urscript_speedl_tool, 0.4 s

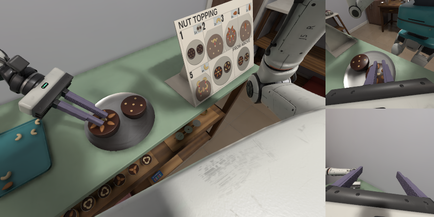R -28 15 331, -89 7 44, 44 -4 90, 128. L -185 356 232, 76 63 -15, -19 0 -98, 17. Camera 444, 0 80 60, 100 0 0

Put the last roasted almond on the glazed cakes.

speedl(in_tool([0.000, 0.000, 0.000, 0.00, 0.00, 0.00]), a=5) # right
rq_move(0) # right
speedl(in_tool([-0.036, 0.099, -0.089, 0.84, -0.31, -0.80]), a=5) # left
rq_move(185) # left
